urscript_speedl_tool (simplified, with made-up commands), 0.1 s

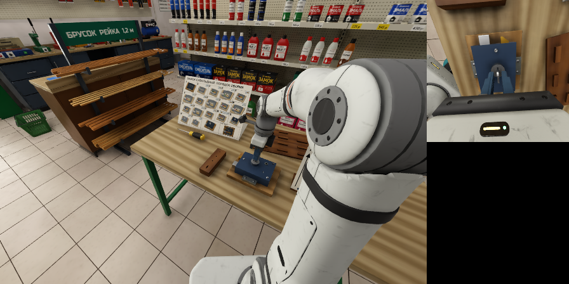R 180 456 463, -1 100 1, 51 0 86, 16. Base. Camera 563, 0 64 77, 100 0 0

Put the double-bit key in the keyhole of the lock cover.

speedl(in_tool([0.001, 0.000, -0.053, 0.00, 0.00, 0.00]), a=5)
rq_move(217)
set_base([0.000, 0.000, 0.00])
